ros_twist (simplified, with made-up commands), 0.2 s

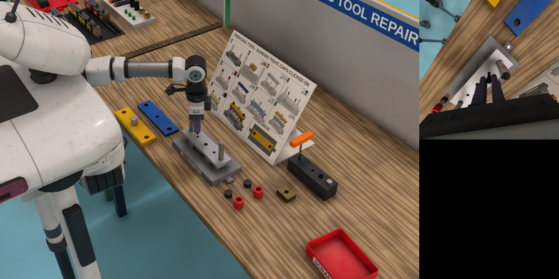R 641 177 105, 0 0 -100, 57 82 0, 12. Base. Camera -26 -871 1140, 42 62 -66, 82 -57 -1

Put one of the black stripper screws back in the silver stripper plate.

twist: {linear: {x: -0.001, y: 0.000, z: -0.050}, angular: {x: -0.04, y: -0.04, z: 0.00}}
gripper: {position: 0.000}
cmd_vel: {linear: {x: 0.000, y: 0.000}, angular: {z: 0.00}}
